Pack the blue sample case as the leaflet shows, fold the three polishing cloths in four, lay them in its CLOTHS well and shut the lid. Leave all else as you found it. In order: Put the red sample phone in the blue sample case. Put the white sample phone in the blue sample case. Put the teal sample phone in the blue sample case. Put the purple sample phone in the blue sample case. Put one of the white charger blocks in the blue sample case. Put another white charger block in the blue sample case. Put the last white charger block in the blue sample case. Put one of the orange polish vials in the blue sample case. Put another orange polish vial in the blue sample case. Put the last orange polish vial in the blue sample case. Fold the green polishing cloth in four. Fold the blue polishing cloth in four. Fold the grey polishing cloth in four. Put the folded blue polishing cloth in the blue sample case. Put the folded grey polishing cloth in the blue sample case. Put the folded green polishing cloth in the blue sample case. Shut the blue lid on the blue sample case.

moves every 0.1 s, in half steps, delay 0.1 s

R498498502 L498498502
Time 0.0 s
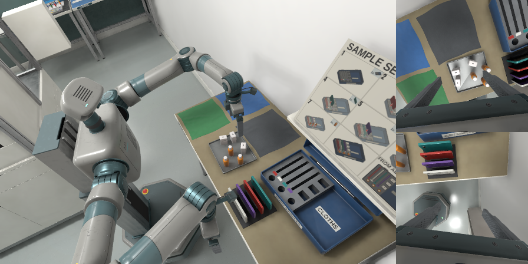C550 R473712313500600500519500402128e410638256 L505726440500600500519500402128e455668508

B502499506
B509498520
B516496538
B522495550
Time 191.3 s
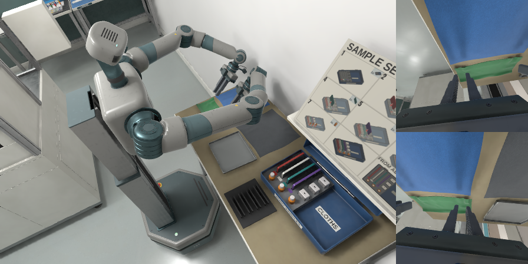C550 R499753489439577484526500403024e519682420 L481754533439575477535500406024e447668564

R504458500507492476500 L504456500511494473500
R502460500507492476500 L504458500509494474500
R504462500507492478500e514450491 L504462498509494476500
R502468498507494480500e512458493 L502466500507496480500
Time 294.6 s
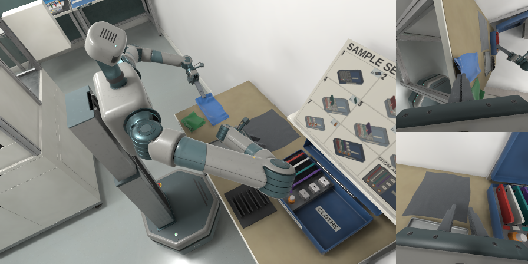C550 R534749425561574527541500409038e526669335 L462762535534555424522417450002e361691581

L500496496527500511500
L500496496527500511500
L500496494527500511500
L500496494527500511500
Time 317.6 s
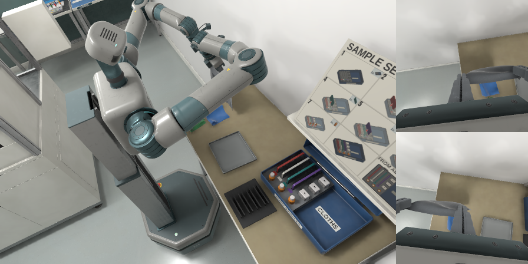C550 R500702503532594514540500408002e520628421 L483703541531594514541500409002e397632587

R500498494 L498496494
hold
hold
hold
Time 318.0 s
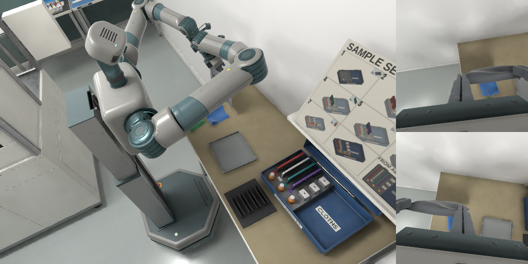C550 R500703503532594514540500409002e520628420 L483703541531594514541500409002e397632587

hold
hold
hold
R500504498 L502504498
R504512502 L504512502
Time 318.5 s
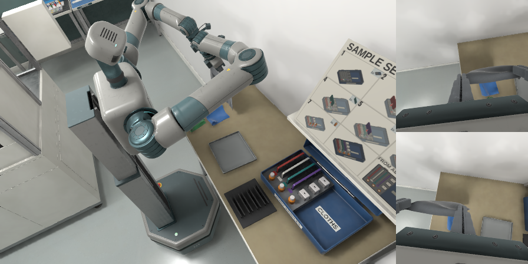C550 R500703503532594514540500408002e520628420 L483703541531594514541500409002e397632586

R506522506 L506522506
R510532508 L510532508
R513540513 L513540513500500498500e504514502
R519544517 L519544515e510518501
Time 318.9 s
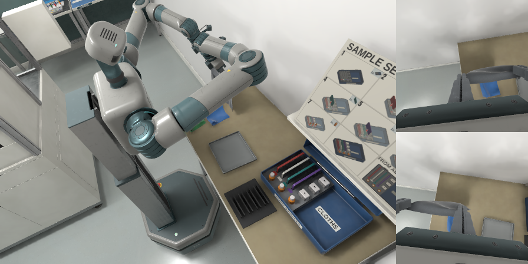C550 R501706504532594514540500408002e521630421 L484706542531594514541500409002e398634587

R529540519502500498500 L529538519502500496500
R539534520502500494500 L539532520502500494500
R547526520502500492500e500516506 L547526522504500492500
R551524523504500492500 L551524523504500492500
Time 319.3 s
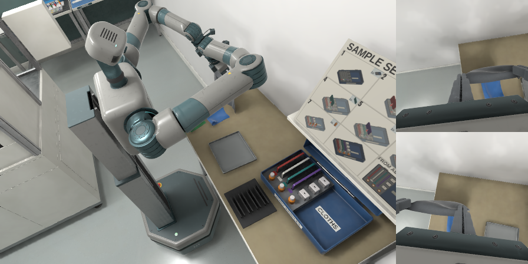C550 R506713508533593514540500408002e521636423 L488713546533593514541500409002e400636587

R551524523504500492500 L551524523504500492500
R551526521505500490500 L551524521505500490500
R549530519505500490500 L547530518505500488500
R545532518507498488500 L545534518505500488500
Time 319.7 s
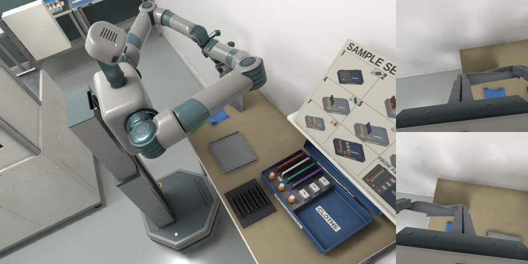C550 R514718512537592516540500408002e521639424 L497718550537592516541500409002e404639586

R543536516507500488500 L543538518505500488500
R541538516507500488500 L543538516505500488500e524524495
R541540514505500488500 L541540514505500486500e522524495
R539544514505500488500 L537542514507500486500
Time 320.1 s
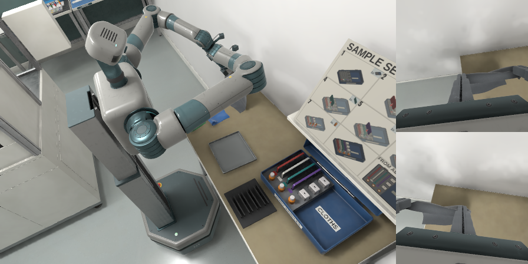C550 R522724515543589519540500408002e521643425 L505725554542589518541500409002e408644586

R535546512507500486500e495534512 L533546512507500486500
R529548512507500486500 L532548510507502488500
R526550509507498486500 L528550507505500488500
R524552507507500488500 L524550507505500486500
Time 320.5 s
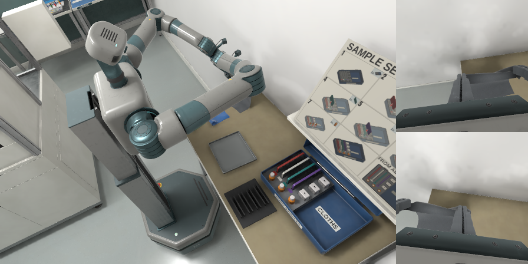C550 R529733518549585521540500408002e520649426 L512733556549585522541500409002e411649585

R516552501507500488500e493542512 L516552503505500486500
R506554496507500488500e494542510 L506552496505500486500
R496552492505500488500e491540512 L496552492507500488500
R489552487505500488500e492542510 L489550487507500488500
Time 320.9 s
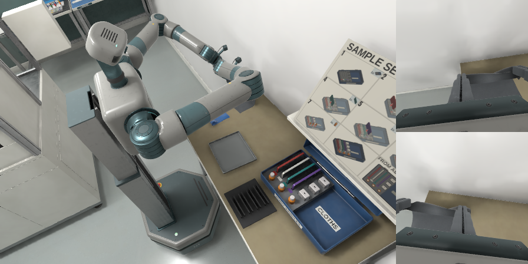C550 R532742519555580524540500408002e519656428 L515742557555580524541499409002e412657585

R479546485505500488500 L479548483505500488500
R469544480505500490500 L469544480505500488500
R461538478505500490500 L461538478505500490500
R457536476505500490500 L457534476505500490500
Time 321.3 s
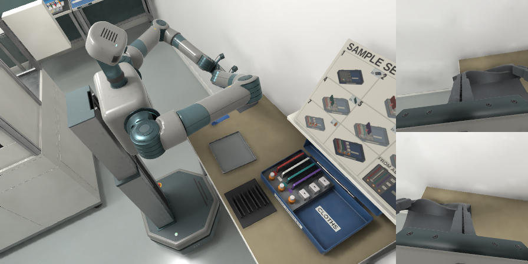C550 R529751517560576526540500408002e518662429 L512751555560576526541500409002e410665585

R455532474504500492500e490532507 L455532474502500492500e482532501
R455530474502500494500e490528509 L455530474502500494500
R457524476502500496500e490524509 L457524476502500496500
R461518478500500496500e490522509 L461518480502500496500
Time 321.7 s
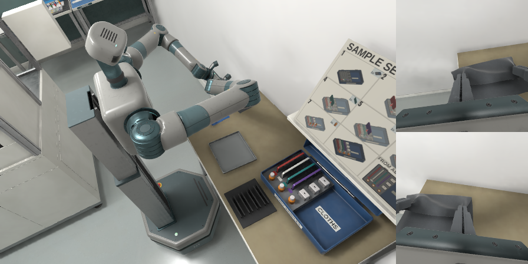C550 R522757513563572528540500409002e517668430 L505757551564572528541499409002e407671585

R467514482e492518508 L467512482
R475508487500500498500e494514506 L477508487
Re496508504 L484504491
hold
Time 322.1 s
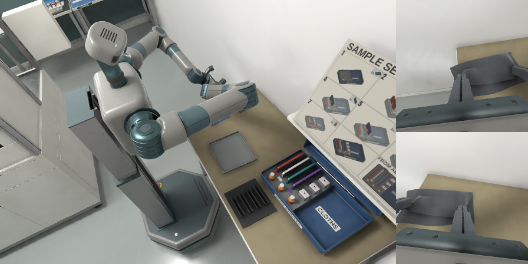C550 R516760510565571528541499409002e516671431 L499760548565571528541499409002e404674585

hold
R498500498
hold
R498498498
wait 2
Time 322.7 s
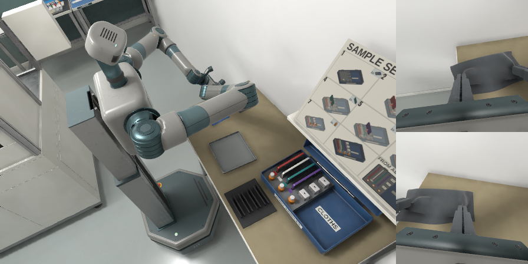C550 R516760510565571528540499409002e515671431 L498760548565571528541499409002e404674585

R498500496 L494500496
R498502496 L488502493
R496506496 L479506489
R496510498 L473510485
R496512498 L471512484
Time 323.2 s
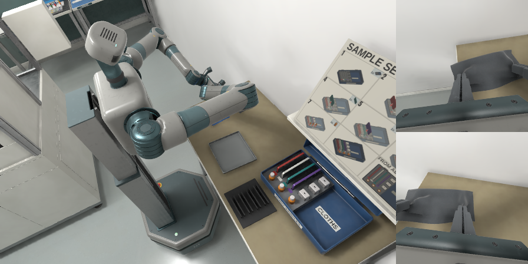C550 R515761510565571528540499409002e515672431 L496761547565571528541499409002e403675585

R498512498 L473512487
R498510498 L479510489
R500508498502500500510 L482508491500500500510
R500504494 L488504495
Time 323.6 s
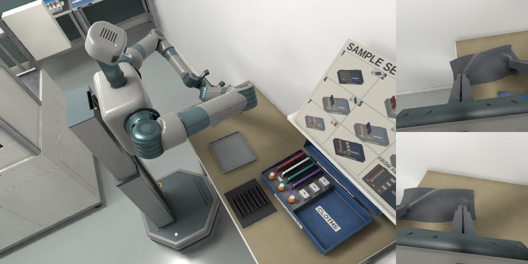C550 R515764510565571528540499409002e515673431 L492764545565571528541499409002e401677585

R503500490500500500514 L492500502500500500514
R503498488500500500500 L494498506
R505498488500500500512 L494498508502500500512
R505498488 L495498510
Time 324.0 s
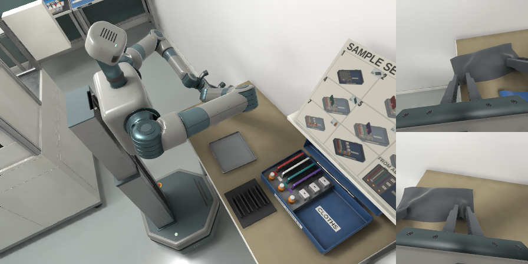C550 R516764509565571528540500409036e515674430 L491764546565571528541499409036e400678585

R503496488500500500504e504494496 L496496508500500500504
R503494488e504494496 L496494506
R500492492e502492500 L496492504
R500490494 L496490500
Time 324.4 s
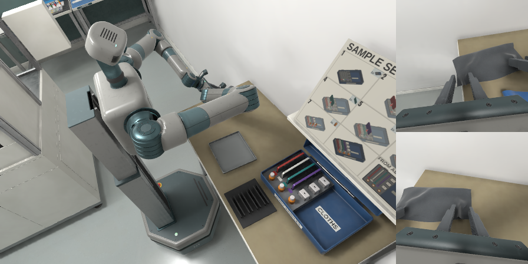C550 R516764507565571528541500409040e516673429 L490764548565571528541499409040e398677585

R496486494 L496486498
R496486496 L496486498
R496490496
hold
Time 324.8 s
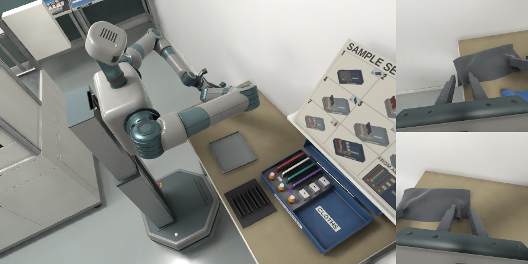C550 R516762507565571528540500409040e517672429 L490762548565571528541499409040e397676586

hold
hold
R498490498500500502500 L498490496500500502500
R496480498498500506500 L496480496498500506500
R496468496495500510500 L496468498495500510500e506464506
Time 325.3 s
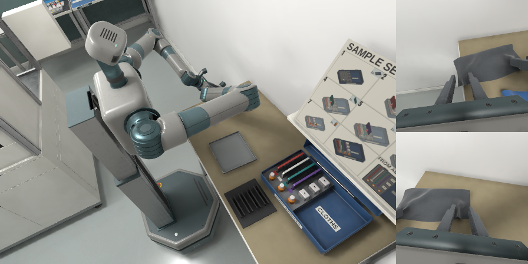C550 R516761507564571528540500409040e517672429 L489761548564571528541499409040e397676586

R498460496493500516500 L496460498493500516500
R502460496491500520500 L500460500491500520500
R504466494491500524500e517460481 L504466502491502524500
R508472494489500525500e517464477 L508472506489502525500
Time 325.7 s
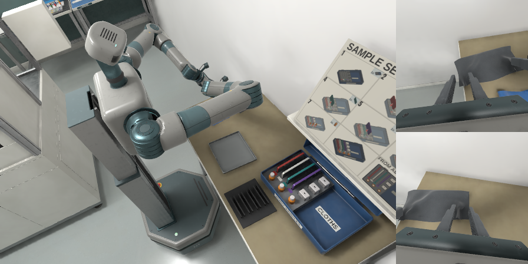C550 R516755506557578525540499409040e519666426 L489756548557578525541499409040e397669587

R508476494489500527500e515468479 L510476508489500527500
R510478495489500527500e513472481 L512476509489500527500
R508478494489500527500 L512476509489500527500
R510478495489500525500 L510476508489500527500
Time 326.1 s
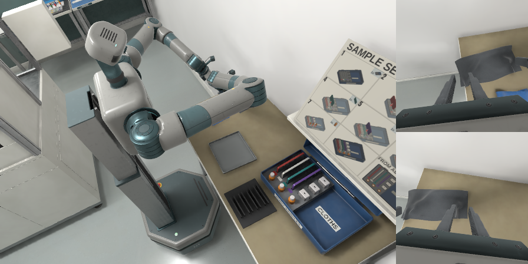C550 R518752506544588519540499409040e522660423 L491752550544588519540500408040e401660587

R508476494491500526500 L510476508489500525500
R508478494491500524500 L508478506491500524500
R508480494491500522500 L508478504491500522500
R504484496493500518500 L506482502493500518500
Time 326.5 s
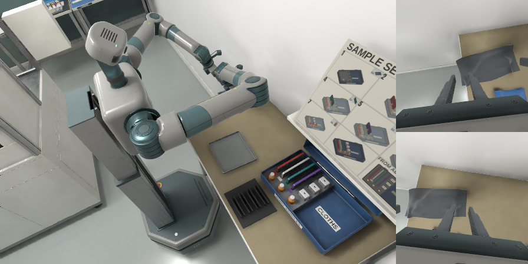C550 R519748505531594513540500409040e524657420 L493748552531594513540500409040e405654587

R502488496495500512500 L504486500495500512500
L500492500
hold
hold
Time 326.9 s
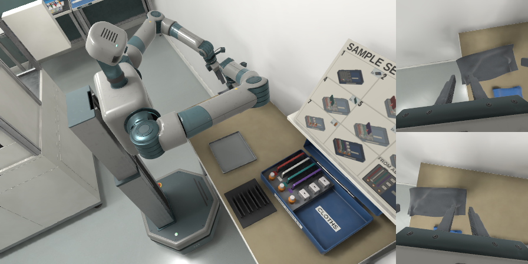C550 R520746505524596510541500409040e524656419 L493747552524596510540500408040e409651586

L500498498500500500500
L500498498
hold
hold
R497496490 L498498500496500500500
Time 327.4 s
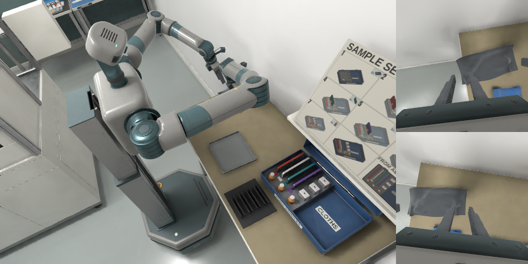C550 R520746505524596510540500409040e524656419 L494747552524596510540499408040e409651586

R493496480502500498503 L496500502492498498500
R488492465 L494504506484498495500
R482492453502500496500 L492508508478498493503e461508510
R479488443502500494500e516484463 L492510510470498492500
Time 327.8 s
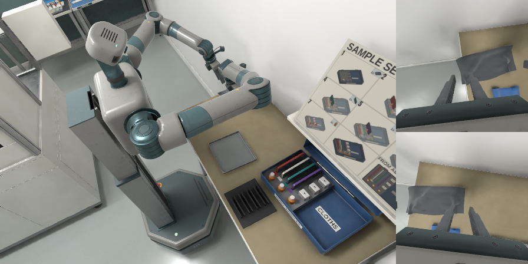C550 R519746501525596511540500409043e525656417 L493747553526597505541493409040e406652587

R475488435502500492505e516484461 L491510512466498490505
R474486429505500490500e516484457 L491510514462498490500
R472488424504500492500e516486455 L491510514463496488500
R476488425502500492500 L493508514463496488500
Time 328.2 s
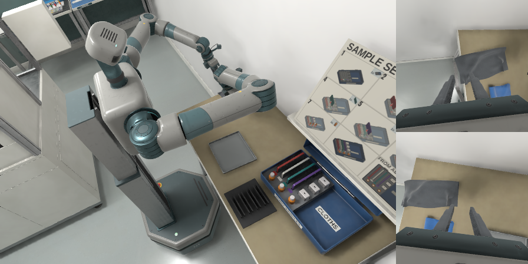C550 R515744491530594513541500409048e528653410 L492750555530594486541473413045e397654588

R480490425502500494500 L491508514463496488500
R488492423 L491508516463496488500
R496496422500500498503 L491506518461496488504
R506498420 L493506518461496488500
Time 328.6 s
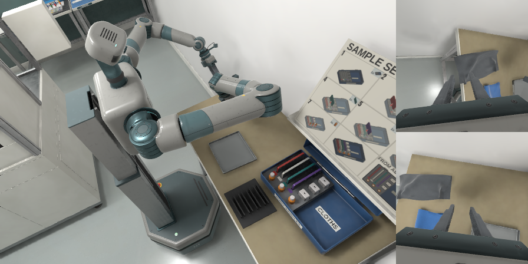C550 R512743478533593515541500409048e531651401 L490752558537586466541452422047e388659589

R512500421e514494431 L493506516463498488500
R516502421498500502500e512492428 L493508512463498488500
R516502421e510492426 L495510510463498486500
R516502421498502504500e508494422 L500514504465498484500
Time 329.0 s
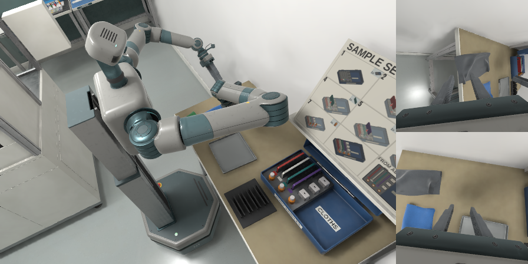C550 R514743465533593515541500409051e533650389 L489753561543574448538433436049e383666589

R516502421e506498418 L504518498465500480500
R516502419e502496418 L506520494465500478500e509578482
R516502419498500502500 L506522494465500478500e511586477
R516502421 L506522494467500480500e515594473
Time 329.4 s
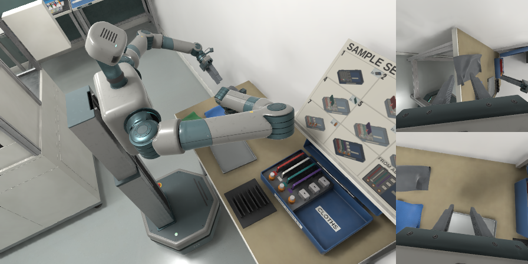C550 R517743451532594514540500408051e535650375 L490757561550556434530417452049e383676587

R516502421498500502500 L506522494467500480500e522596467
R516504419498500504500 L506522494467500478500e528598461
R518502419 L504522496465500478500e536600454
R518502421 L504522496465500478500e547600446
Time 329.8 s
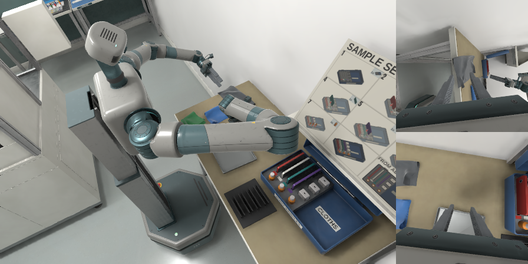C550 R521744438530594513540500409051e534648360 L491761561555536425519407470049e386691582

R516502421500500502500 L504522496467500480500e557598441
R514502429500500502500 L504520496469500482500e563590435
R511502436 L504518494475500485500e567576439
R509502450498500502500 L507516486483500489500e557556451
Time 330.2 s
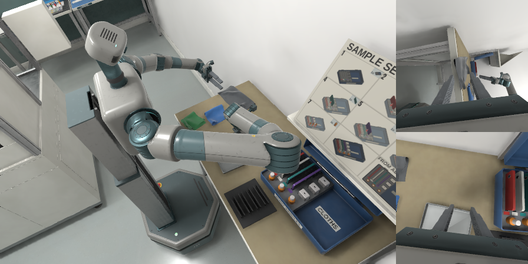C550 R523745425529595513541500409051e531648344 L492765561558514420507401488049e394708573

R508500464 L511512481490500494500e540536466
R503500478 Le523518481
L505500490
hold
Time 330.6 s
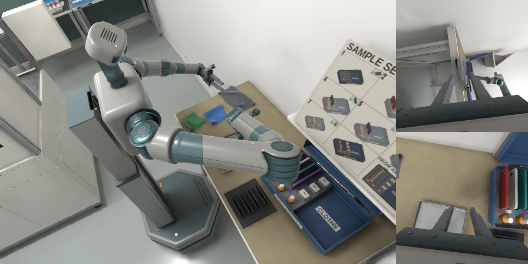C550 R525745420528595513541500409051e528647337 L493767559558506419503400495049e401715567

hold
hold
L507498488500500500497
L515498481e507512488
L521498473500500500494e507518484
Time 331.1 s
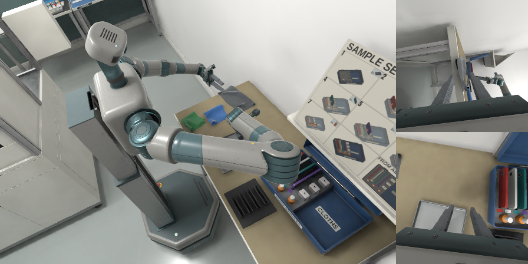C550 R525745420529595512541500409051e528647336 L494767559558506419504400495046e401715567

L521498473e509518484
L517498479e509512486
L513498483e509510488
L509498488e509510488
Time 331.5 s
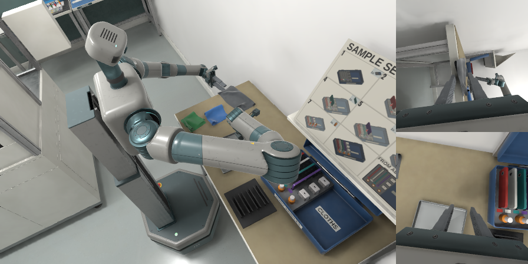C550 R525745420529595512541500409051e528647336 L498767554558506419504400495040e401718564

L504498492e506510490
hold
hold
hold
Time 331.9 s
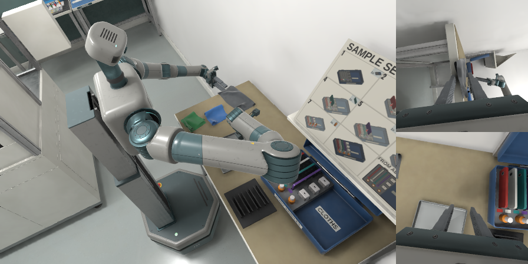C550 R525745420529595512541500409051e528647337 L499767553558506419504400495040e401719563

L500498496500500500460
hold
L500494496
hold
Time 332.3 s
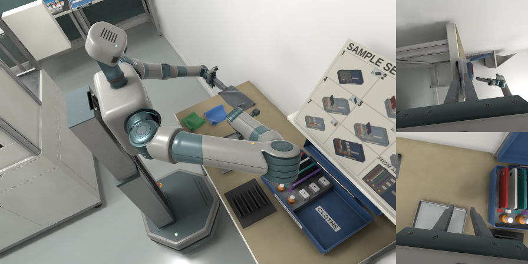C550 R525745420529595512541500409051e528647337 L499768554558506419504400495003e401720563

hold
hold
hold
L500494494502500502500
